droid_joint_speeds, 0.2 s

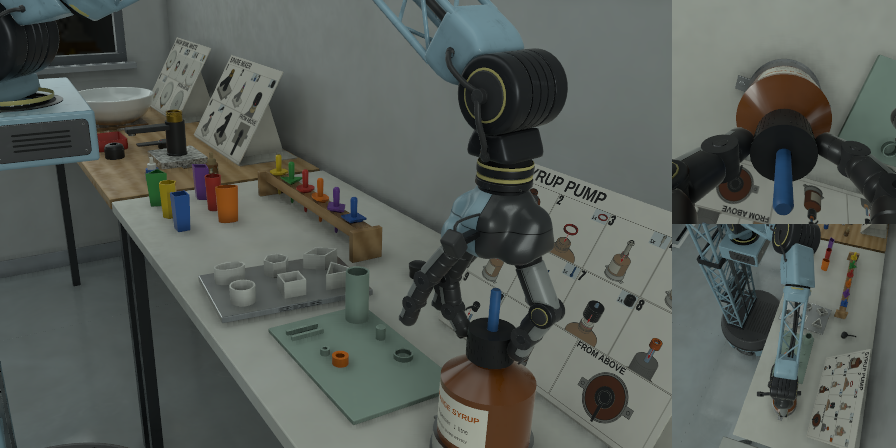R joints 36 61 -37 74 39 57 172, 513 -683 173, 0 0 -100, -31 95 0, 51, tips 0 -38 175, 30 97 176, 0 37 178, -30 95 176. Torso joints 620. Camera 39 -1246 576, 41 84 -36, 90 -44 0

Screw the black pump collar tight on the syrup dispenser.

[0.00, 0.00, 0.00, 0.00, 0.00, 0.00, -0.01, 0.66, 0.000, -0.011, 0.001, 0.000, 0.000, 0.000, 0.000, 0.011, 0.002, 0.000, 0.000, 0.000, 0.000]
